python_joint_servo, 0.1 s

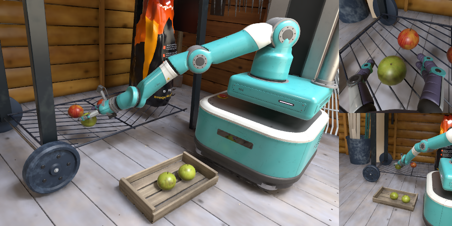R joints 44 106 28 60 -25 55, 500 -511 141, 39 -78 -50, -89 -45 0, 85, tips 0 -50 122, 10 49 123, -10 49 123. Torso joints 15. Camera 978 298 557, -71 -58 -39, -66 74 11
arm.servo_j([0.760, 1.850, 0.495, 1.049, -0.434, 0.952])
arm.gripper.move(0.085)
arm.move_thumb(0.000, -0.050, 0.122)
arm.move_index(0.010, 0.049, 0.123)
arm.move_middle(-0.010, 0.049, 0.123)
torso.move(0.015)

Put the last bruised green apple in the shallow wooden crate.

arm.servo_j([0.771, 1.860, 0.483, 0.985, -0.386, 0.964])
arm.gripper.move(0.080)
arm.move_thumb(0.000, -0.047, 0.122)
arm.move_index(0.010, 0.046, 0.123)
arm.move_middle(-0.010, 0.046, 0.123)
